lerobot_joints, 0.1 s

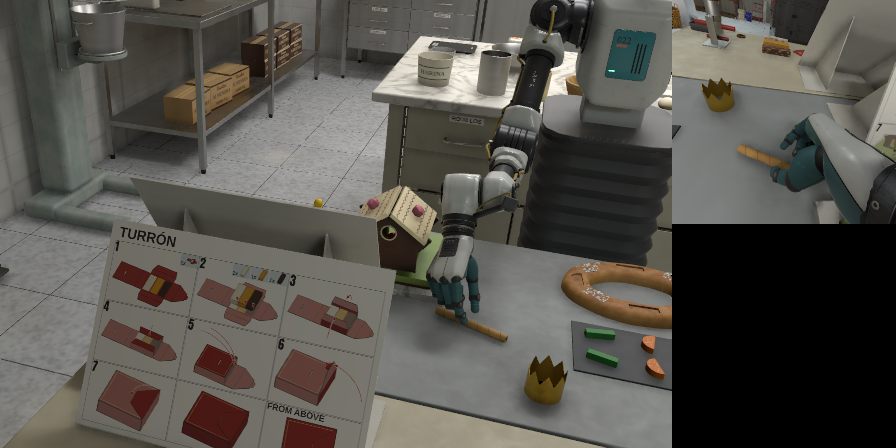R joints 38 6 61 14 -56 23, 670 -243 33, 14 38 -91, 94 -34 1, 17, tips 15 24 125, 15 69 126, 6 43 74, -10 40 67, -22 39 59. Torso joints 429. Base. Camera 1727 -213 730, -86 -23 -46, -29 96 5
{"j1.pos": 37.8, "j2.pos": 5.7, "j3.pos": 61.1, "j4.pos": 13.9, "j5.pos": -56.1, "j6.pos": 22.8, "grip.pos": 18, "thumb_x.pos": 15.2, "thumb_y.pos": 24.1, "thumb_z.pos": 124.7, "index_x.pos": 15.3, "index_y.pos": 69.0, "index_z.pos": 125.8, "middle_x.pos": 6.2, "middle_y.pos": 43.3, "middle_z.pos": 73.9, "ring_x.pos": -9.8, "ring_y.pos": 40.0, "ring_z.pos": 66.5, "little_x.pos": -21.7, "little_y.pos": 39.1, "little_z.pos": 59.2, "t1.pos": 429.5, "forward.pos": 0.0, "left.pos": 0.0, "turn_left.pos": 0.0}

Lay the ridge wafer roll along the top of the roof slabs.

{"j1.pos": 37.9, "j2.pos": 5.3, "j3.pos": 58.5, "j4.pos": 13.8, "j5.pos": -53.6, "j6.pos": 22.4, "grip.pos": 18, "thumb_x.pos": 15.4, "thumb_y.pos": 23.8, "thumb_z.pos": 124.7, "index_x.pos": 14.9, "index_y.pos": 69.7, "index_z.pos": 126.0, "middle_x.pos": 6.7, "middle_y.pos": 43.3, "middle_z.pos": 73.1, "ring_x.pos": -9.8, "ring_y.pos": 40.1, "ring_z.pos": 66.7, "little_x.pos": -21.1, "little_y.pos": 38.9, "little_z.pos": 58.4, "t1.pos": 429.5, "forward.pos": -0.1, "left.pos": 0.1, "turn_left.pos": 0.0}
